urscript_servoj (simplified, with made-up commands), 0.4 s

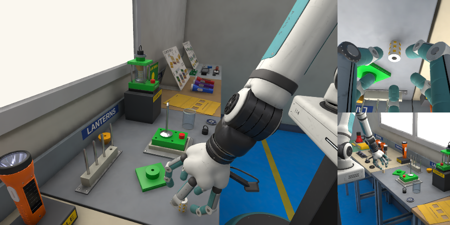R joints -37 27 125 -54 23 58, 490 223 70, 37 -12 -92, 83 48 27, 58, tips 0 -39 147, 39 -13 147, 21 29 147, -21 30 147, -38 -12 147. Torso joints 657. Camera 492 548 428, 13 -89 -43, -98 -17 5
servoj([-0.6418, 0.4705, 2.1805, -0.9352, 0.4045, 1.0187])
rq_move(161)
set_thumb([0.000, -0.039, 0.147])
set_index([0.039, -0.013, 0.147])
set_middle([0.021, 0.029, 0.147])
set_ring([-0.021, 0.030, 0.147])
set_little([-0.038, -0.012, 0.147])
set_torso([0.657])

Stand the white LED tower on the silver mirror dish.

servoj([-0.6422, 0.4774, 2.1805, -0.9481, 0.4008, 1.0336])
rq_move(192)
set_thumb([0.000, -0.028, 0.147])
set_index([0.028, -0.009, 0.147])
set_middle([0.017, 0.023, 0.147])
set_ring([-0.016, 0.022, 0.147])
set_little([-0.027, -0.009, 0.147])
